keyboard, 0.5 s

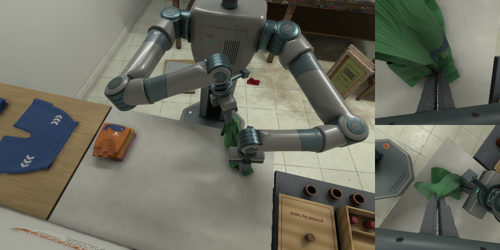R 149 658 424, 26 96 -7, 23 -13 -96, 5. L 230 852 295, 13 99 -2, 99 -13 -11, 4. Base. Camera 875, -2 85 52, 100 2 0

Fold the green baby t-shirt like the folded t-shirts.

R> a15 r10 s3 e3 j1 x5 L> d2 r29 s3 q7 j2 x4
